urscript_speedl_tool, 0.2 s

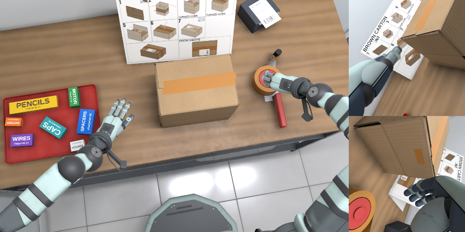R 356 1034 396, 21 83 51, -96 9 25, 67, tips 12 -1 104, 18 79 106, 4 79 105, -10 80 102. L -167 1011 227, 4 99 16, -29 16 -94, 25, tips 46 -87 63, 23 -121 81, 4 -129 86, -14 -120 84. Base. Camera 1222, 1 97 26, 100 -1 0

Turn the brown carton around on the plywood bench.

speedl(in_tool([-0.119, 0.092, -0.133, 0.13, 0.91, 0.90]), a=5) # right
rq_move(34) # right
set_thumb([0.000, 0.000, 0.000]) # right
set_index([0.000, 0.000, 0.000]) # right
set_middle([0.000, 0.000, 0.000]) # right
set_ring([0.000, 0.000, 0.000]) # right
speedl(in_tool([0.012, -0.001, 0.000, -0.02, 0.01, -0.02]), a=5) # left
rq_move(177) # left
set_thumb([0.000, 0.000, 0.000]) # left
set_index([0.000, 0.000, 0.000]) # left
set_middle([0.000, 0.000, 0.000]) # left
set_ring([0.000, 0.000, 0.000]) # left
set_base([0.000, 0.000, 0.00])
